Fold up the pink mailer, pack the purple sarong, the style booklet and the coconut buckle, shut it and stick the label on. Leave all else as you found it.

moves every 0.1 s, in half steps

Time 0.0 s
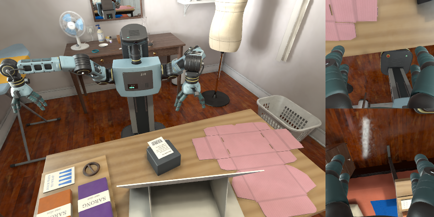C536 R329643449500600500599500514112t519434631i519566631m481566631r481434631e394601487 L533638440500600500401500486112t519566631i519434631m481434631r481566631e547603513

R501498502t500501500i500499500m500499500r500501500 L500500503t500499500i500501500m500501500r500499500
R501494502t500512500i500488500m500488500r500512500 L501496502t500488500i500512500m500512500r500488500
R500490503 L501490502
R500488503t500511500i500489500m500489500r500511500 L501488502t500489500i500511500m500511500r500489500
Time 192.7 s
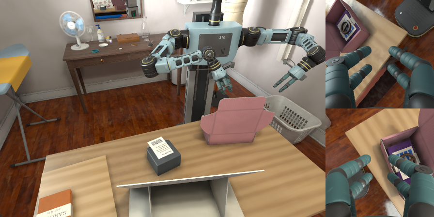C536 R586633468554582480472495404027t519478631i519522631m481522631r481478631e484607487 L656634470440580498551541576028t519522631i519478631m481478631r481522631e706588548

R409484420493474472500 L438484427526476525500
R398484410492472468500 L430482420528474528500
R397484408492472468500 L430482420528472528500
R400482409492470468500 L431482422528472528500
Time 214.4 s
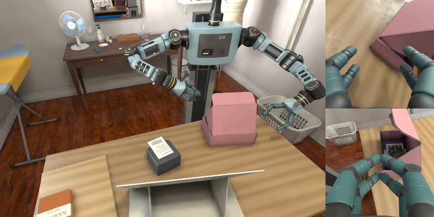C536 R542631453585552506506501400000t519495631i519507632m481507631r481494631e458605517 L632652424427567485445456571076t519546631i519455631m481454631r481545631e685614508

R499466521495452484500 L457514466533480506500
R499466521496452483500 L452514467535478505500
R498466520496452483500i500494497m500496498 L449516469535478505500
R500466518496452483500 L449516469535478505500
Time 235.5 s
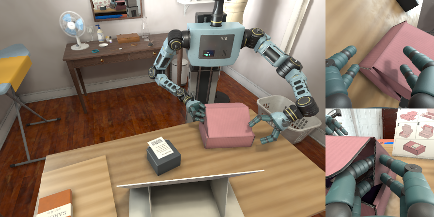C536 R553657439544505410410505457000t519493631i519506630m481507630r481494630e490648554 L607656408423564499445435553076t519546631i519454631m481454631r481546631e667612483

L365518502e430508474
L363518509e437504479
L377518517e451508488
L400518522496498498500
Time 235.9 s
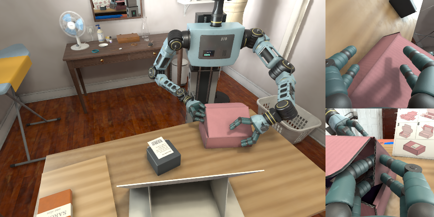C536 R553657439544505410410505457000t519493631i519506630m481507630r481494630e489648554 L585659409423564501445433549076t519546631i519454631m481454631r481546631e656613479

L437514521
hold
L489502506
L497500503500500500500
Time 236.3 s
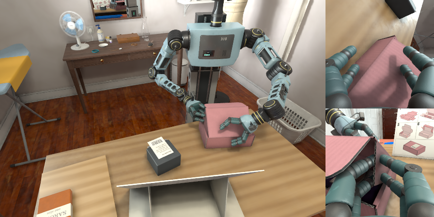C536 R553657439544505410410505457000t519493631i519506630m481507630r481494630e489648554 L577661411423564499444434550076t519546631i519454631m481454631r481546631e654614479

L500500503
hold
L503500503
L504502507497500500500
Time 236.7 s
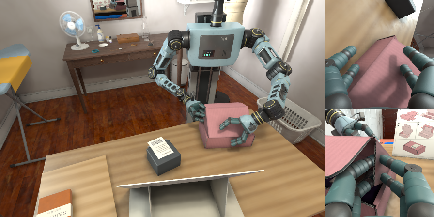C536 R553657439544505410410505457000t519493631i519506630m481507630r481494630e489648554 L577661411423564500444434550076t519546631i519454631m481454631r481546631e654614479

Rt500512494i500486494m500486494r500517491 L505502509496500501500
Rt500501500i500501500m500501500r500501500
Rt500498500i500502500m500502500r500498500
Rt500496500i500504500m500504500r500496500
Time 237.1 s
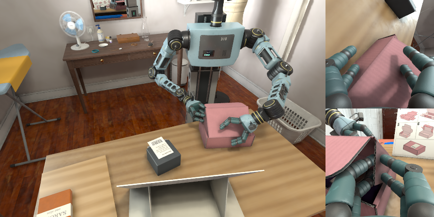C536 R553657439544505410410505456001t519491632i519508631m481509630r481492631e489648554 L577661412423564498444434551076t519546631i519454631m481454631r481546631e656615480

Rt500489499i500510500m500510500r500489499
Rt500486499i500515500m500515501r500485500
Rt500490499i500511500m500512500r500489500
Rt500496500m500505500
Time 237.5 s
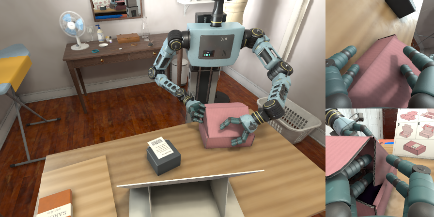C536 R553657439544505410410505456025t519478631i519520631m481521631r481480631e489648554 L577661412423564498444434550076t519546631i519454631m481454631r481547631e656615480

hold
Lr500499501
R494498515t500499500i500502500m500501500r500498500
R480496539
R471494550502494506500 L500498503499500498500r500498500
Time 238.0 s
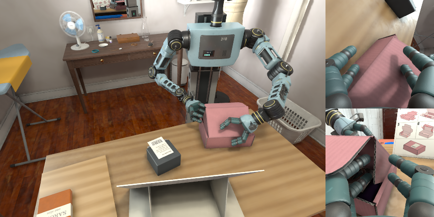C536 R552657441544505410410506456029t519477631i519523631m481523630r481477631e489647556 L577661412423564499444434550076t519546631i519454631m481454631r481547631e656615480

R467490542505484516500e416444501
R468488524509474526500
R470486511508468532500 Lr500498500
R471486506511466535500
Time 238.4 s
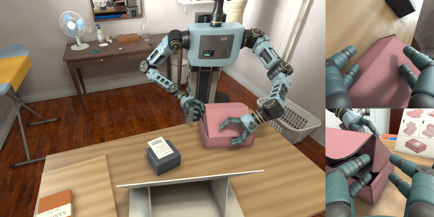C536 R547655446553514416416497446030t519477631i519523631m481523631r481477631e472636553 L577661412423564498444434551076t519546631i519454631m481454631r481546631e656615480

R471486506511466535500
R471484506511466535500
R474484506511466535500
R477486506511470532500
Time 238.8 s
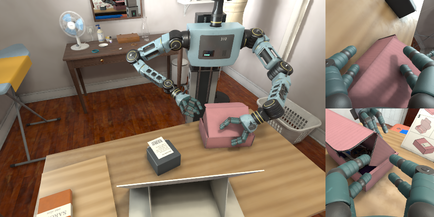C536 R543653447564530430430485430030t519477631i519523631m481523631r481477631e456613537 L577661412423564498444435551076t519546631i519454631m481454631r481546631e656615480

R478488505509478526500
R481492505506482521500
R484492505505486516500
R487492506504488515500
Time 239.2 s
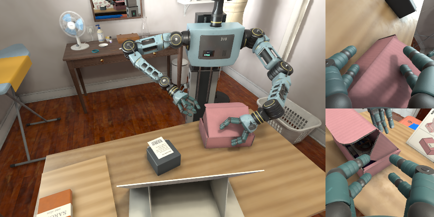C536 R540652447567542439441480422030t519477631i519523631m481523631r481477631e453598530 L577661412423564498444435551076t519546631i519454631m481454631r481546631e656615480

R491494508504490512500
R499496508504492507500
hold
Re502504499
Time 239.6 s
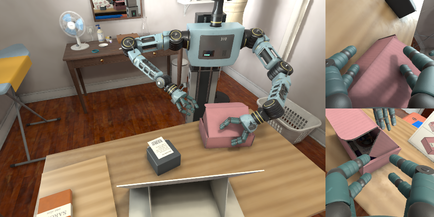C536 R539651448567546442445478419030t519477631i519523631m481523631r481477631e453594530 L577661412423564498444435551076t519546631i519454631m481454631r481546631e656615480

hold
Re503506500
Re503508500 Lr500499500
Re501518507 Le496502501
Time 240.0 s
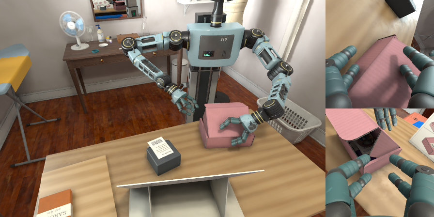C536 R539651448567547443446478419030t519477631i519523631m481523631r481477631e453595530 L577661412423564498444435551076t519546631i519454631m481454631r481546631e656615480

Re502522509 Le496502501
Re503522510
Re503526513
Rt500501500r500501500e503526513
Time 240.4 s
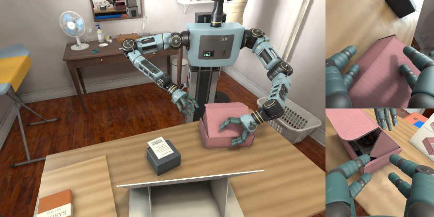C536 R539651448568547443446479419030t519477631i519523631m481523631r481477631e453598532 L577661412423564498444435550076t519546631i519454631m481454631r481546631e656615480

R499498506500492503500t500504500i500496500m500496500r500504500
R495494509499480508500
R494488515498466510500t500504500r500504500
R499484521495456507500t500504500i500496500m500496500r500504500
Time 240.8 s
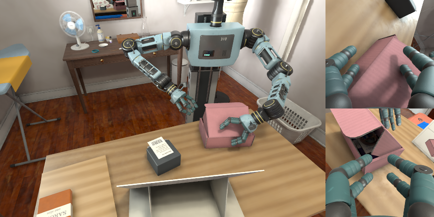C536 R538651449570549449454477414023t519481631i519520631m481520630r481480631e453597532 L577661412423564498444434550076t519546631i519454631m481454631r481546631e656615480

R504480527494452502500t500504500i500496500r500504500
R510478531492450499500t500504500i500496500m500496500r500504500
R512478531492450499500t500504500i500496500r500504500
R514480533492450499500t500504500i500496500m500496500r500504500
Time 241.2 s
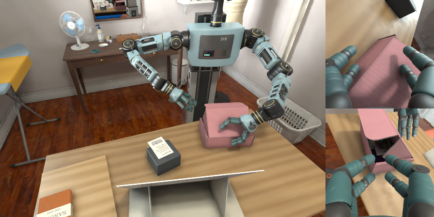C536 R539648454581549468479473406014t519486631i519516631m481516630r481484631e453599532 L577661412423564498444435551076t519546631i519454631m481454631r481546631e656615480

R514482533492450499500t500504500i500496500r500504500
R514482533493450501500t500504500i500496500m500497500r500504500e518566488
R512484531493450501500t500504500i500496500m500497500r500504500e522570482
R512482531493450501500t500504500i500496500m500497500r500504500e525568474
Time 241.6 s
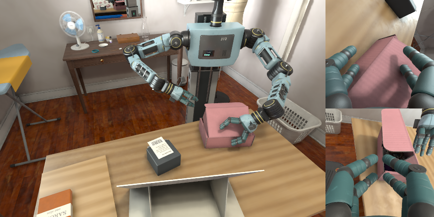C536 R541645460587548490506469405005t519490631i519512631m481513630r481489631e455608531 L577661412424564498444435551076t519546631i519454631m481454631r481546631e656615480

R512484531493450501500t500505500i500496500m500497500r500499500
R515484531493450504500i500496500m500497500
R515484531493450504500i500496500m500497500
R515482531493450504500i500501500m500496501
